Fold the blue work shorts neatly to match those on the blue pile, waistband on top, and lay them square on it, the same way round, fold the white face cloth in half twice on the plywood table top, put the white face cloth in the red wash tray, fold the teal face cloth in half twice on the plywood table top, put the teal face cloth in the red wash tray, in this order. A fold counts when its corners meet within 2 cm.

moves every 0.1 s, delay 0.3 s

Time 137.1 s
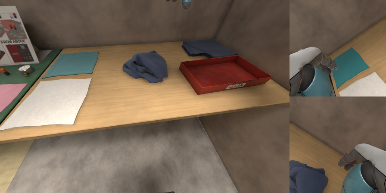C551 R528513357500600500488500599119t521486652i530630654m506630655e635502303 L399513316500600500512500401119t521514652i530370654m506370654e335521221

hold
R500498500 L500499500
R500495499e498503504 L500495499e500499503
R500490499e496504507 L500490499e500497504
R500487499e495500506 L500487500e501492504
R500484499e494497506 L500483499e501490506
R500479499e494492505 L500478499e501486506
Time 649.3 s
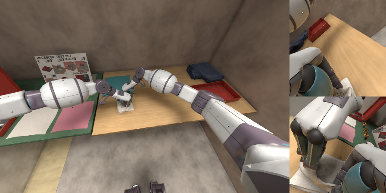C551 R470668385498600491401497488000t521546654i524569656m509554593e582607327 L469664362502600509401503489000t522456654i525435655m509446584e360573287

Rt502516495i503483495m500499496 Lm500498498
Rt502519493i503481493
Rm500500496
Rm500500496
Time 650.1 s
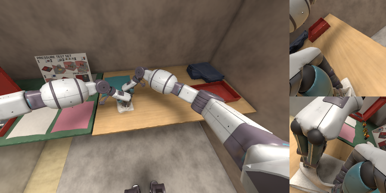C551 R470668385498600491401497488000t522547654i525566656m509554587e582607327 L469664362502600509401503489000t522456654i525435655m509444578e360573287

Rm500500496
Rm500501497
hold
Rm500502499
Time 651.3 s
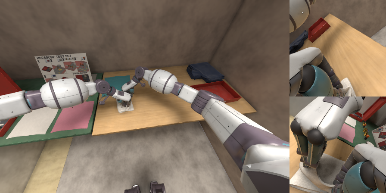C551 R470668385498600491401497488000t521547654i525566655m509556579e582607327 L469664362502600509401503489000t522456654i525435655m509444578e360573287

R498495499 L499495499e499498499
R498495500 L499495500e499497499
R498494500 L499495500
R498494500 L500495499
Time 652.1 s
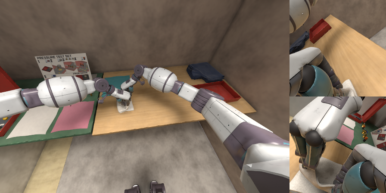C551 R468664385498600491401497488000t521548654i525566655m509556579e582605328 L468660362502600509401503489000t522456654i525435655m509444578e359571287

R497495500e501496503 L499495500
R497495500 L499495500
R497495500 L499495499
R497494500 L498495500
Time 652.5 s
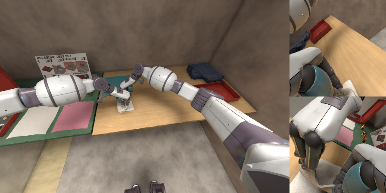C551 R467661385498600491401497488000t521548654i525566655m509556579e582605328 L468658362502600509401503489000t522456654i525435655m509444578e359570287

R497495499 L498496499
R497496499 L498496499
R497495500i503482494 L498496499
R497495500 L497496500
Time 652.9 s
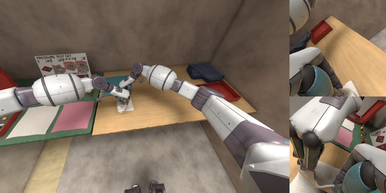C551 R466659385498600491401497488000t521548654i525566655m509556579e581603329 L467655361502600509401503489000t522456654i525435655m509444578e358569286

R497495500 L497496500
R496495500t502519494 L497496500
R496495500 L497496499
R496496500 L497496499
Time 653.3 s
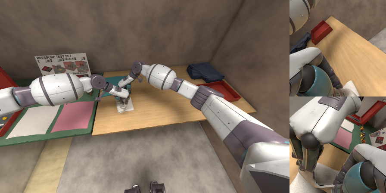C551 R465657384498600491401497488000t521547654i525565655m509556579e581602330 L466653361502600509401503489000t522456654i525435655m509444578e357568285

R497496500 L497496500
R497496499 L497496500
R496496499 L497496499
R495496499 L496496499
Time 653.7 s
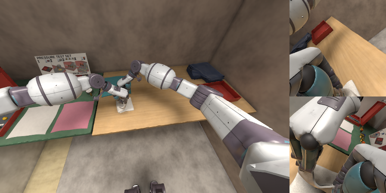C551 R463655384498600491401497488000t520547654i525565655m509556579e580601331 L465652361502600509401503489000t522456654i525435655m509444578e356567284

R496496500 L496497499
R496496500 L496497499e498495498
R495496500 L496497499
R495496499 L496496500
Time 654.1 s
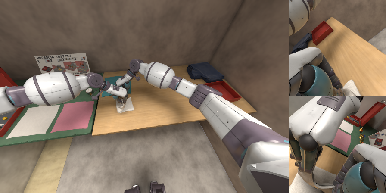C551 R461653384498600491401497488000t520547654i525565655m509556579e578601331 L464650361502600509401503489000t522456654i525435655m509444578e355567283

R496498499 L496498499499500500500
R496497500 L496498499
R495496500 L496497500
R495497500 L496498499
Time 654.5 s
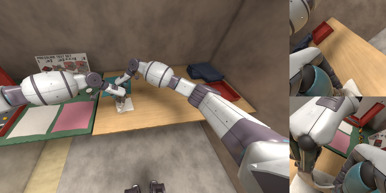C551 R459652384498600491401497488000t520547654i525565655m509556579e577600332 L462649361502600509401503489000t522456654i525435655m509444578e354565282

R495497500 L495498499
R495497500 L495498499
R495497499 L495497500
R495497499 L495498499
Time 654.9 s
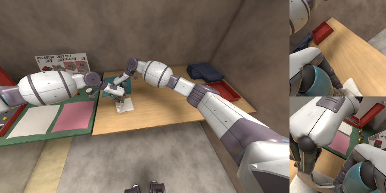C551 R457650384498600491401497488000t520547654i525565655m509556579e575600332 L460648360502600509401503489000t522456654i525435655m509444578e353565281

R494497500 L495499499
R494498500 L495499499
R495498499 L495499500
R495498499 L495499499
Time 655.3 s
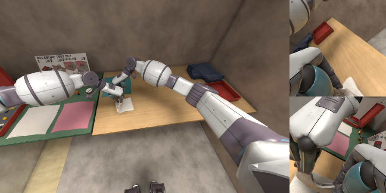C551 R455649384498600491401497488000t520547654i525565655m509556579e574599333 L458647360502600509401503489000t522456654i525435655m509444578e352565279

R495498500 L496499499
R495498500 L495499499
R495498500 L495499499
R494498499 L495499499
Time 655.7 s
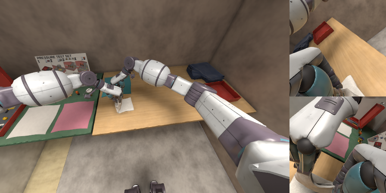C551 R453648384498600491401497488000t520547654i525565655m509556579e572599333 L456647360502600509401503489000t522456654i525435655m509444578e351564278

R494498499 L495499500
R494498499 L495499500
R494498499 L495499499
R494498499e498496503 L495499499
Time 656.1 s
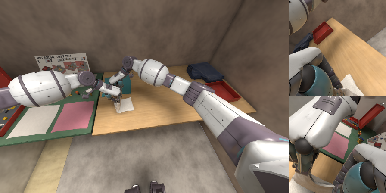C551 R451647384498600491401497488000t520547654i525565655m509556579e570599334 L454646359502600509401503489000t522456654i525435655m509444578e350564277

R495498499 L495499499e497496497
R495499500 L494499500
R495499500 L494499500
R494499500 L494500499
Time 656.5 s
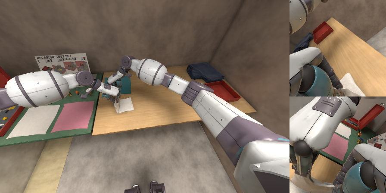C551 R448646383497600491401496488000t520547654i525565655m509556579e568598334 L452646359502600509401503489000t522456654i525435655m509444578e349564275

R494499499 L495500499
R494498499 L495499499
R495499499 L495500499
R495499500 L495500499
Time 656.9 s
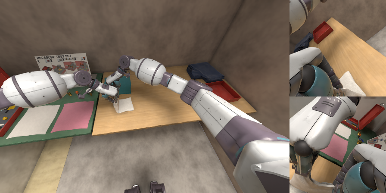C551 R446646383498600491401496488000t520547654i525565655m509556579e566597335 L449645359503600509401503489000t522456654i525435655m509444578e349563274

R494499500 L495500499
R494500499 L494499499
R494500499 L494499499
R494499499 L494500500
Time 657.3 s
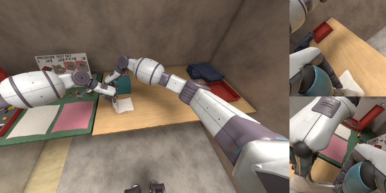C551 R443645383498600491401496488000t520547654i525565655m509556579e564597335 L447645358502600509401503489000t522456654i525435655m509444578e348563272

R494499499 L495500500
R496500499 L496500500
hold
R500500500
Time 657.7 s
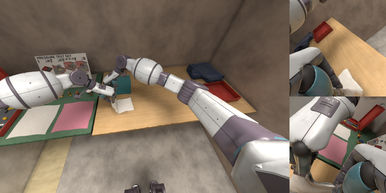C551 R441645382498600491401496488000t520547654i525565655m509556579e562597336 L445645358502600509401503489000t522456654i525435655m509444578e347563271

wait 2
R501501500 L501500500
R502502500 L503501499500499500500
R504503500500499500500 L506503499
R506504500 L509505499501499500500
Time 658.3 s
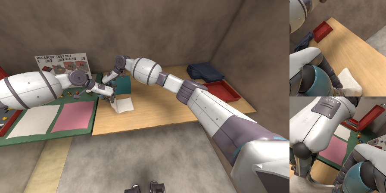C551 R440645382497600491401496488000t520547654i525565655m509556579e561597336 L444645358502600509401503489000t522456654i525435655m509444578e347563270

R508506500500498500500 L511506500501498500500
R509507499500498500500 L512507500e503500506
R509506500500498500500 L512506500500498500500
R510506500500498500500 L512506500500498500500
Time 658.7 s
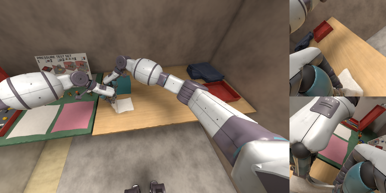C551 R442646382498600491401496488000t520547654i525565655m509556579e563597335 L446646358502600509401504487000t522456654i525435655m509444578e347563271

R511506500500498500500 L513506500500498500500
R511507500 L513507500500498500500
R511507501500498500500 L513506501
R511507501 L513507501500498499500
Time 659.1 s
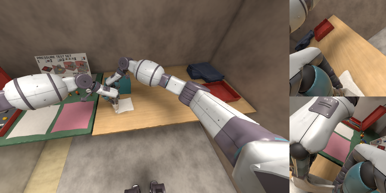C551 R445649382498600491401496484000t519547654i525565655m509556579e565599334 L451649358502600509401503484000t522456654i525435655m509444578e349564274

R511507502500498500500 L513507501
R511507502 L512508501501498500500
R511508502500498500500 L511508502
R511508502 L511509502500499500500e506501509
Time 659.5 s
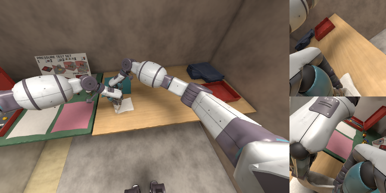C551 R450652382498600491402496482000t519547654i525565655m509556579e568600333 L457652358502600509402504482000t522456654i525435655m509444578e351566277

R511509502500499500500 L511509502500498500500
R511509502500499500500 L511508502
R511510501 L511509501500499500500
R510509502500499500500e506500499 L511509502500499500500
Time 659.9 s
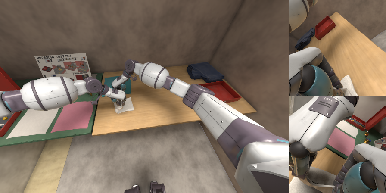C551 R455655383498600491402496480000t519547654i525565655m509556579e571602332 L462655358502600510402504480000t522456654i525435655m509444578e354567280

R510509502500499500500 L510509502
R509508502500499500500 L509509502500499500500
R507508501 L507507502
R505505501500499500500 L505505502
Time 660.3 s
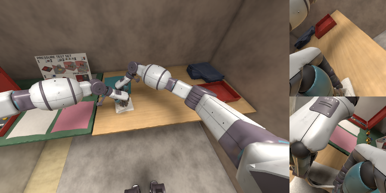C551 R460659384498600491402496478000t519547654i525565655m509556579e574603331 L466659359502600510403504478000t522456654i525435655m509444578e356569284

R503503500 L502503501
hold
hold
hold
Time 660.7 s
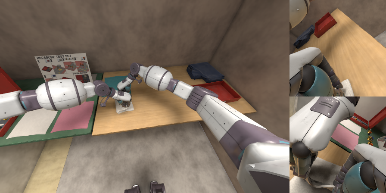C551 R463662384498600491403496477000t519547654i525565655m509556579e575603330 L469662360501600509403504477000t522456654i525435655m509444578e358571286

R501501501 L502501500
R503503501 L504503500
R505505501500500499500 L505505501
R506506502 L506506501
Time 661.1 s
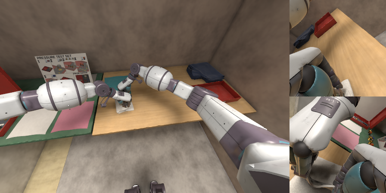C551 R463663384498600491403496477000t519547654i525565655m509556579e575604330 L470663360501600510403504477000t522456654i525435655m509444578e359571286

R507507503 L507507501500499500500
R508508502499500500500 L507508501
R507507502 L507508501
R506506502 L507506501
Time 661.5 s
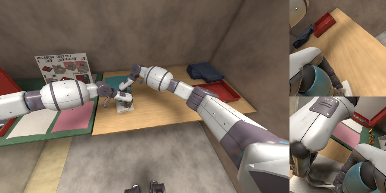C551 R465665385499600491403497477000t519547654i525565655m509556579e576604330 L472665361501600509403504477000t522456654i525435655m509444578e360572287

R505505502 L505505501
R504504501 L503504501
hold
hold
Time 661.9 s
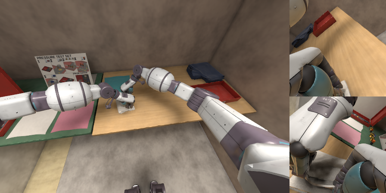C551 R468668386499600490403497477000t519547654i525565655m509556579e577605329 L475668361501600509403504476000t522456654i525435655m509444578e362575289

L500500500
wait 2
R500500502500499500500 L500500501
R500501503 L501501502500499500500
R499501503501498500500 L501502503
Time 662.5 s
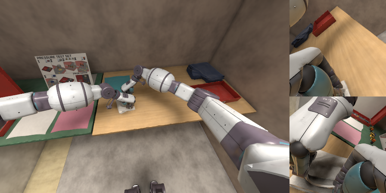C551 R469669386499600490403497477000t519547654i525565655m509556579e577605329 L475668361501600510403504476000t522456654i525435655m509444578e363575290

R499501503 L501502503500499500500
R499501503500498500500 L501501503500498500500
R499501502 L502501502
R499501501500499500500
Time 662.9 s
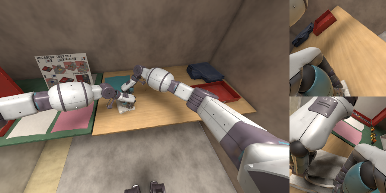C551 R469669387499600491403497475000t519547654i525565655m509556579e576605329 L476669362501600509403504475000t522456654i525435655m509444578e363576290

R500500501
L500500500
hold
Ri503484494
